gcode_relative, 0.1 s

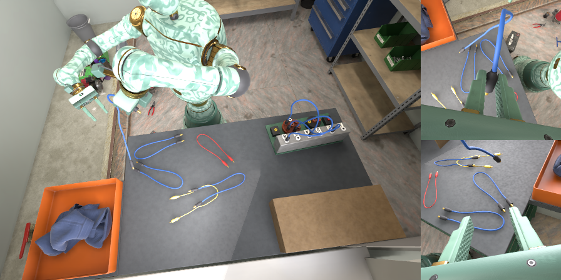R 528 -96 268, 13 82 -55, 99 -17 -1, 50. L 474 225 531, 11 -48 -87, -98 -20 -1, 14. Base. Camera 607 671 1028, -32 -33 -89, -61 79 -7

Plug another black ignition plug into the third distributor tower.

T1 G91 G1 X-0.6 Y5.8 Z-8.9 A0.2 B-0.2 C1.1 S49.8
T2 G91 G1 X-3.6 Y-14.2 Z-0.2 A-2.1 B-0.3 C1.2 S0.1
